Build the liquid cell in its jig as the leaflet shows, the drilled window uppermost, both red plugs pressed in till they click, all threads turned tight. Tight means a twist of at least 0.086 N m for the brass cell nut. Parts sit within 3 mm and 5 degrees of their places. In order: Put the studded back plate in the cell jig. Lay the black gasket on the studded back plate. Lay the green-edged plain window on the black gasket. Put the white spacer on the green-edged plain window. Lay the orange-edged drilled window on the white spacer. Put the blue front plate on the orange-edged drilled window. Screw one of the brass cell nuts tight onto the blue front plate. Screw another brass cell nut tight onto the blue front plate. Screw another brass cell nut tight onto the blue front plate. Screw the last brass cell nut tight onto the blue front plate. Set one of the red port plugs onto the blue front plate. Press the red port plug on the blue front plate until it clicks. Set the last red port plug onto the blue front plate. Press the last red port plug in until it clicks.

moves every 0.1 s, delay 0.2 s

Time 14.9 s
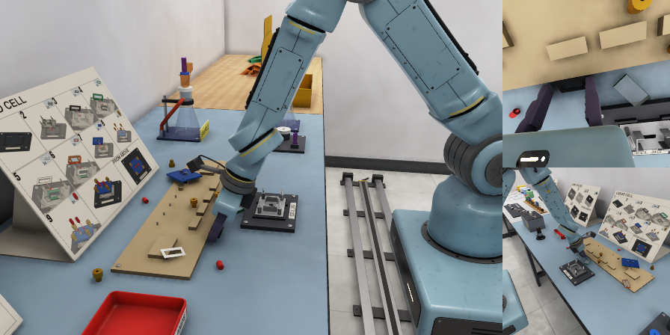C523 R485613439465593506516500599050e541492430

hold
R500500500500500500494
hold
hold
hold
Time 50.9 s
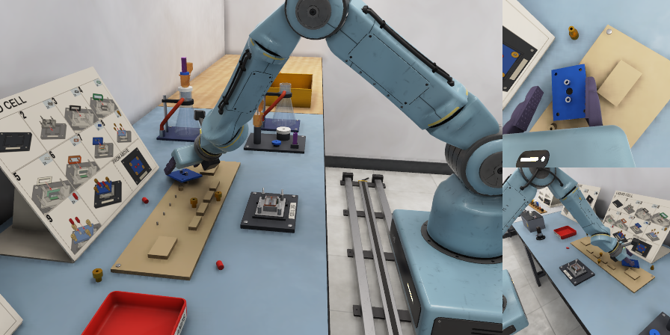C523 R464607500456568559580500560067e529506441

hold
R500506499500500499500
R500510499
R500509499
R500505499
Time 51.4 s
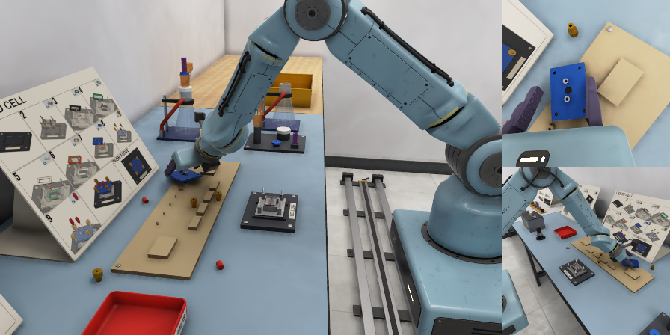C523 R464609499456568558580499560067e528507441

hold
hold
R500500500500500500485
hold
hold
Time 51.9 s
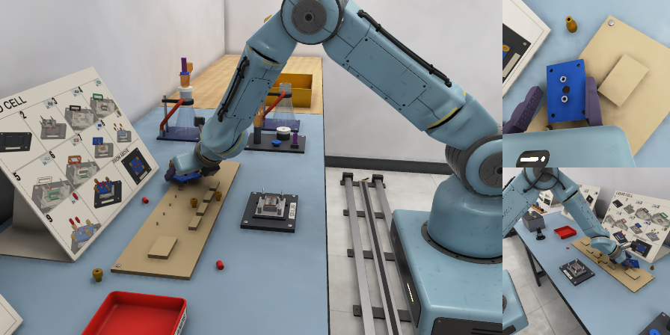C523 R464611499456568559580499560067e527508442

hold
hold
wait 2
R500500500500500500490
hold
hold
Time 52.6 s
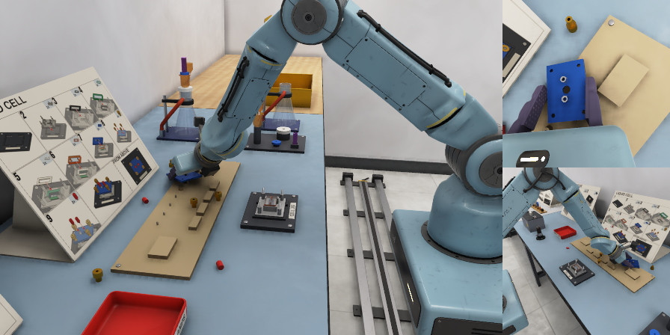C523 R464611499456568559580499560058e527508442

hold
hold
R503492497500501501500
R508485493500504502500
R517484486499508504500
R525487479499511505500
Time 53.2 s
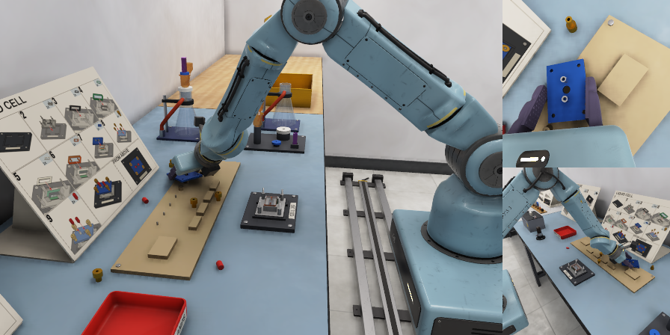C523 R465610499456568559580499560057e528507441

R531489474500513504500
R534491472500515504500
R535492471500516503500
R535493471501515502500
R535494471501515501500
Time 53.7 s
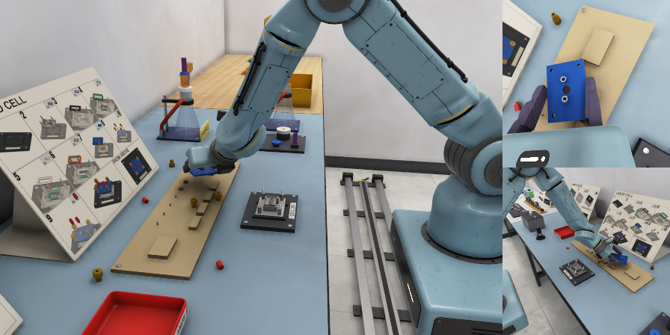C523 R478602487464565567590507542057e535498431

R535495472501515499500
R534495472502515498500
R536496470502515497500
R536497471503515497500
R536497471504515496500
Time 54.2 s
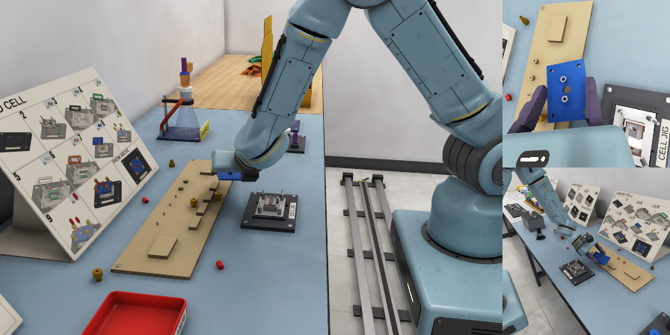C523 R497599472483563576599507516057e542493419

R534499471504515495500
R531501474503513495500
R520507483502509496500
R510511492
R503510497501502499500
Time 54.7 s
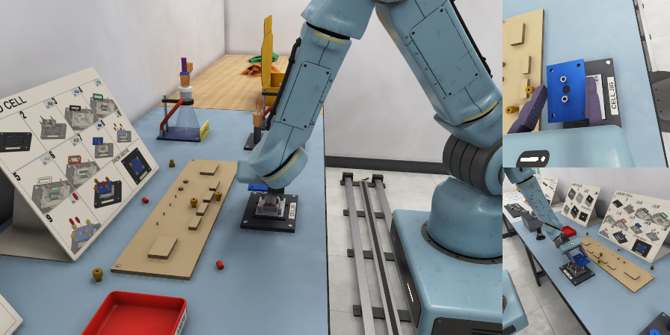C523 R516597457508558581599500490057e545492410

R502505499
R500502499
hold
hold
hold
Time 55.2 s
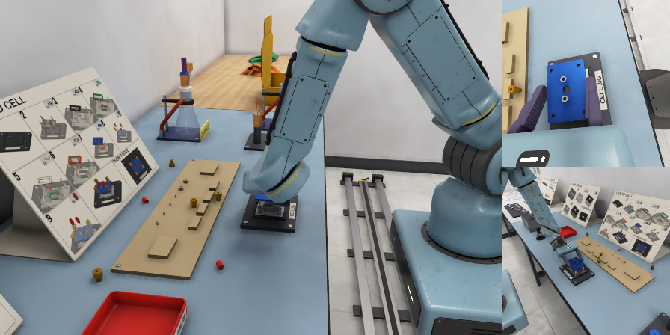C523 R519601454513557581599498485057e542495408

R500502500500500501500
R500504500
R500504500
R500504500
R500505500
R500506500
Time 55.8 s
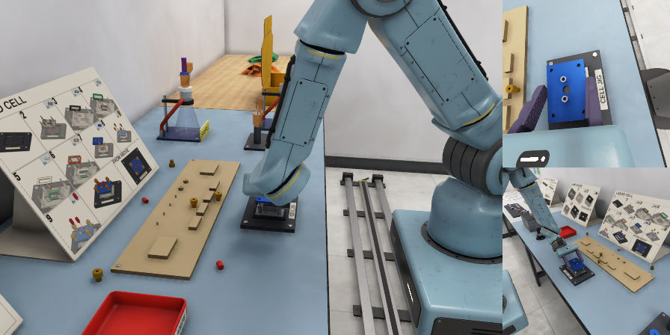C523 R519602454513557581599499485057e541496408

R500506500
R500506500
R500504500
hold
hold
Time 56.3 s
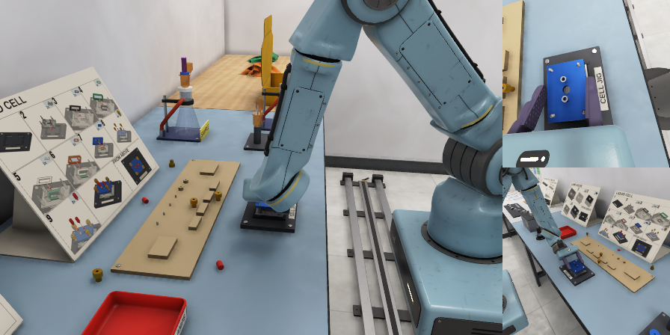C523 R519605454513557581599499485057e539498407

R500501500499500500510
R500501500499500500506
hold
hold
R501497500
